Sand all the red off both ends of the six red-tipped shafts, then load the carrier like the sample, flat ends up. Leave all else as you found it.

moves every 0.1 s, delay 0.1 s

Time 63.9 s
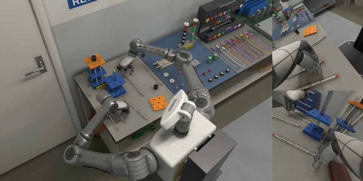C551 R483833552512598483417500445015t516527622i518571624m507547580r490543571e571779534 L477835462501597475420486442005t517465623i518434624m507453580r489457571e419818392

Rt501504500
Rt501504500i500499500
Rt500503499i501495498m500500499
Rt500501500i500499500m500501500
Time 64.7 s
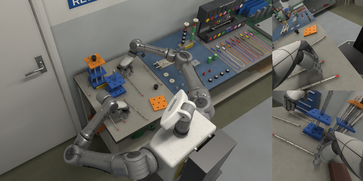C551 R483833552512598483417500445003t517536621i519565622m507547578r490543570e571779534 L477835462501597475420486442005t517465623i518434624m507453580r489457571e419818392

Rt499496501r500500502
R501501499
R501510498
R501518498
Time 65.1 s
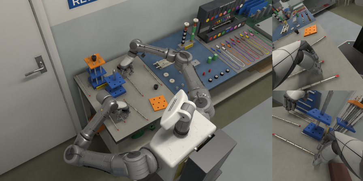C551 R483835552512598483417500445008t517533622i519568624m507547580r490543572e571779534 L477835462501597475420486442005t517465623i518434624m507453580r489457571e419818392

R501519498
R501514498
R501507498
hold
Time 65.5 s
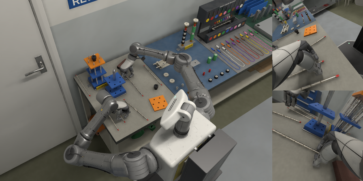C551 R483841552512598483416500445008t517533622i519568623m507547580r490543572e571783534 L477835462501597475420486442005t517465623i518434624m507453580r489457571e419818392

R501503499i499501501
hold
Rt500501501i499499501
Rt500504501i500496501
hold
Rt501505500i501496500
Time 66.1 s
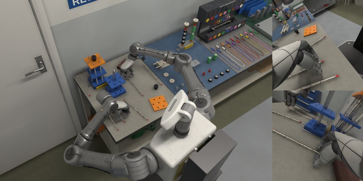C551 R483841552512598483417500445007t517533622i518567623m507547580r490543572e571783534 L477835462501597475420486442005t517465623i518434624m507453580r489457571e419818392

Rt501505500i501496500
Ri501496500
Rt501504501
Rt501503501i500497501
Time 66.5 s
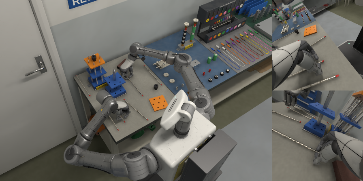C551 R483841552512598483416500445000t518539622i520562623m507547580r490543572e571783534 L477835462501597475420486442005t517465623i518434624m507453580r489457571e419818392

Rt501503501i500497501
Rt500501500i500499500
Rt500504498i500497498m500500498r500500498
Rt500504498m500500497r500500497
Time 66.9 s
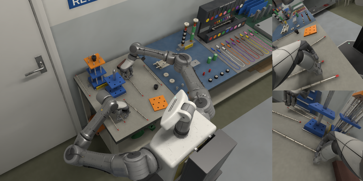C551 R483841552512598483416500445000t518540622i520560623m507547580r490543572e571783534 L477835462501597475420486442005t517465623i518434624m507453580r489457571e419818392

Rt500505499i500496499m500500496r500500497
Rm500500497r500500497
hold
hold
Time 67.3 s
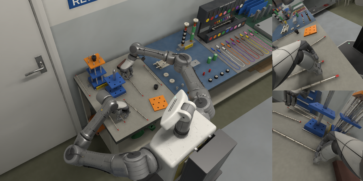C551 R483841552512598483416500445000t518541621i519559622m507547576r490543568e571783534 L477835462501597475420486442005t517465623i518434624m507453580r489457571e419818392

R501501499t500504499m500500498r499501499
R502498500500501500500
R504496503500502500500
R508495510500506500500
R512496516500511500500t500504499i501496498r500500499
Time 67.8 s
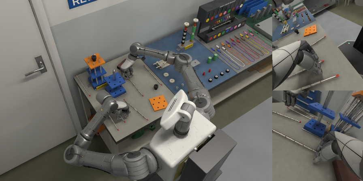C551 R483840553512598483416500446000t518542622i519560623m507547574r489544567e572783534 L477835462501597475420486442005t517465623i518434624m507453580r489457571e419818392

R515498520500513500500t500505498i501495498m500500499e512497502
R515499520500512500500t500505498i501496498m500500497r500501497e512496501
R511501515500509500500t500505498
R507503509500506500500t500505498m500500497r500501497
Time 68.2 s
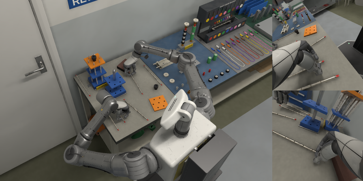C551 R488840560509598481408500460000t518542622i520559623m507547573r489544565e578781535 L477835462501597475420486442005t517465623i518434624m507453580r489457571e419818391

Rt500505498m500501498r500501498
R501501500501501500500t500505498i501495498m500501498r500501498
Rt500506498i501494498m500501498r500501498
Rt500507498i501493497
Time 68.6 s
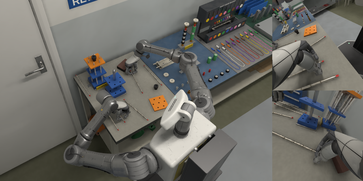C551 R490841563508598480406500465000t518542622i520559623m507548570r489546562e580781535 L477835462501597475420486442005t517465623i518434624m507453580r489457571e419818391

Rt500506498i500494498
Rt500502499i500498499m500500501r500500501
Rt500499500i500501500
hold
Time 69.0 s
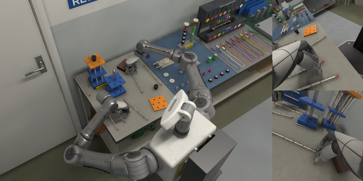C551 R490841563508598481406500465000t518542622i519559623m507549569r489547561e580781535 L477835462501597475420486442005t517465623i518434624m507453580r489457571e419818392

Rt500499500i500501500
Rt500498500i500501500
R501500499t500496500i500503500
Rt499492500i499508500m500499503r500499503
